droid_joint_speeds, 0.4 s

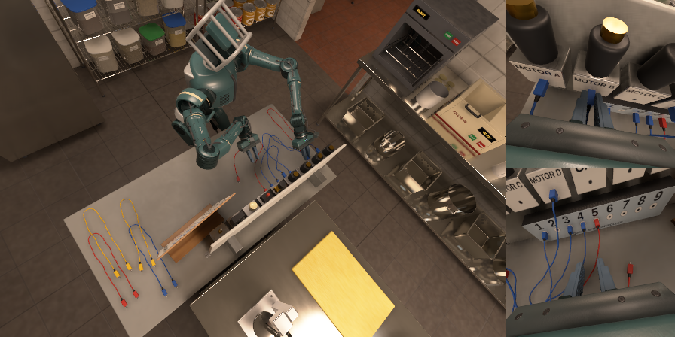R joints 118 48 -120 143 52 -93 122, 409 -230 133, 66 -31 -68, -43 -90 -1, 24. L joints 105 1 -107 66 75 -46 51, 649 -101 178, 66 -32 -68, -44 -90 0, 13. Torso joints 356. Base. Camera 449 -835 1267, -2 44 -90, 89 42 19

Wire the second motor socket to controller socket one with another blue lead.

[0.00, 0.00, 0.00, 0.00, 0.00, 0.00, 0.00, 0.78, 0.00, -0.01, 0.00, -0.01, 0.00, -0.01, 0.02, 0.78, 0.000, 0.000, 0.000, 0.000]
